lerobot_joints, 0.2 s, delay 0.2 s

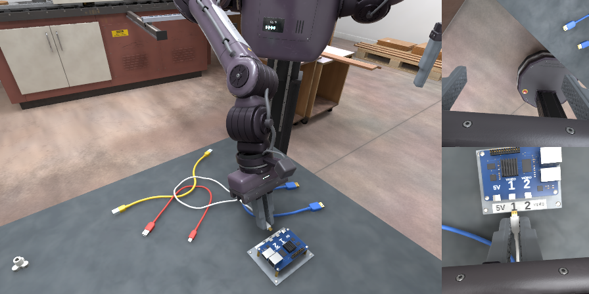R joints 96 -5 -127 49 -41 24 106, 659 59 38, 21 28 -94, 79 -61 0, 10. L joints -33 146 36 82 -84 45 118, 523 326 316, 0 0 -100, 0 -100 0, 110. Torso joints 730. Camera 1029 74 480, -78 -23 -58, -30 95 1
{"right_j1.pos": 96.0, "right_j2.pos": -4.7, "right_j3.pos": -127.1, "right_j4.pos": 49.2, "right_j5.pos": -41.0, "right_j6.pos": 24.2, "right_j7.pos": 106.4, "right_grip.pos": 9, "left_j1.pos": -33.4, "left_j2.pos": 146.1, "left_j3.pos": 36.4, "left_j4.pos": 81.8, "left_j5.pos": -84.0, "left_j6.pos": 45.1, "left_j7.pos": 118.4, "left_grip.pos": 100, "t1.pos": 730.0}

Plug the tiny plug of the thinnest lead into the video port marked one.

{"right_j1.pos": 94.8, "right_j2.pos": -8.3, "right_j3.pos": -128.5, "right_j4.pos": 43.1, "right_j5.pos": -41.8, "right_j6.pos": 27.4, "right_j7.pos": 105.7, "right_grip.pos": 0, "left_j1.pos": -33.4, "left_j2.pos": 146.2, "left_j3.pos": 36.4, "left_j4.pos": 81.8, "left_j5.pos": -84.0, "left_j6.pos": 45.1, "left_j7.pos": 118.4, "left_grip.pos": 100, "t1.pos": 730.0}
